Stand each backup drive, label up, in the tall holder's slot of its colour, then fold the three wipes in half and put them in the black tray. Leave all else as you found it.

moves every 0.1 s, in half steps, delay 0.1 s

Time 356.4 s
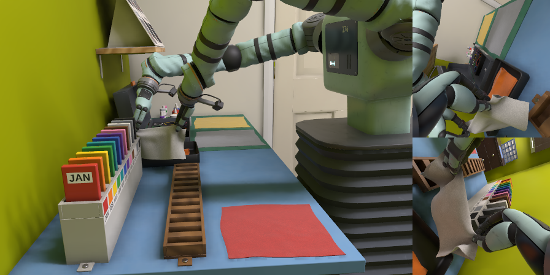C514 R443552490459591499503500400000t516539602i517551604m505541605e520506553 L475552486459591510503512401000t511467606i518457606m504458606e522466411

R496520502 L499520503
R500516504 L503518505
R502514504 L504514507
R503512505 L504512509
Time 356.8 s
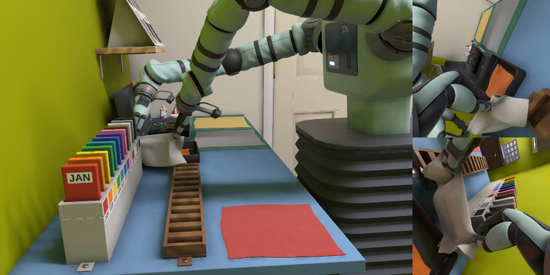C514 R442558491459591499504500400000t516539602i517551604m505541605e520509550 L474557487459591509504511401000t511467606i518457606m504458606e521470414

R502510508 L505512511
R501508511 L504510513
R502506513 L505508515
R503506514 L504506518
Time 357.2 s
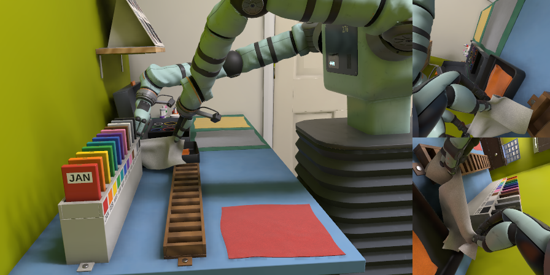C514 R442561493459591499504500400000t516539602i517551604m505541605e520510550 L474561490459591509504512401000t511467606i518457606m504458606e521473418

R503506516 L504506522
R503506519 L504506522
R501504520 L505506524
R501504520 L503506525
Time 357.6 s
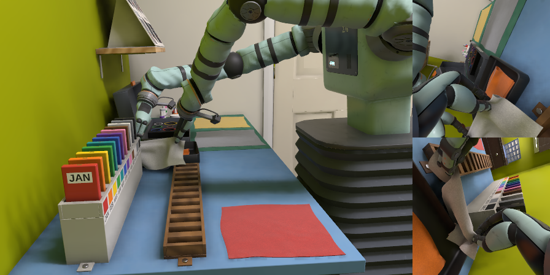C514 R442563496459591499504500400000t516539602i517551604m505541605e521512552 L474563495459591509504511401000t511467606i518457606m504458606e521475423

R502504521 L504506527
R502504523 L503504530
R501504524e500498504 L503504530
R501504524 L503504530
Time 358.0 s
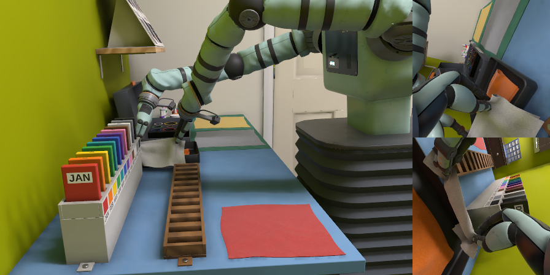C514 R441564502459591499504500400000t516539602i517551604m505541605e522513554 L474564501459591509504511401000t511467606i518457606m504458606e521478428

R501502524 L503504530
R502504523 L503504530
R503504525 L503504530
R502504526 L503506530
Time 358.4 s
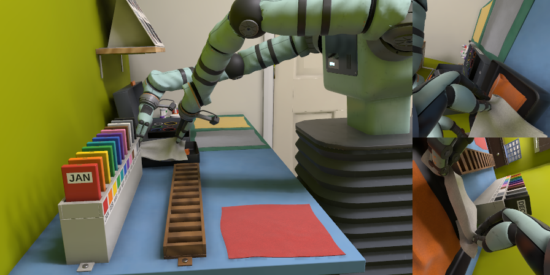C514 R441566507459591499504500400000t516539602i517551604m505541605e523513556 L473566508459591509504511401000t511467606i518457606m504458606e522482433

R501506524 L504506527
R502506521 L503506525
R502504521 L503506521
R501504520500500500500 L504506518
